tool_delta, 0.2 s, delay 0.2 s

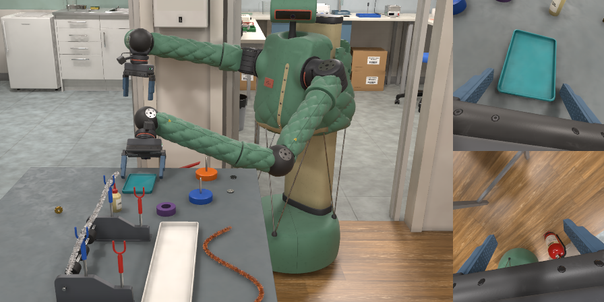R -335 486 1899, -7 99 -15, -87 1 50, 110. L -262 637 1484, 0 64 -76, -100 0 0, 110. Camera 654, 0 35 94, 100 -1 0

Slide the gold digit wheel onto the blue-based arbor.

R500501500500500500500 L500500500500500500460
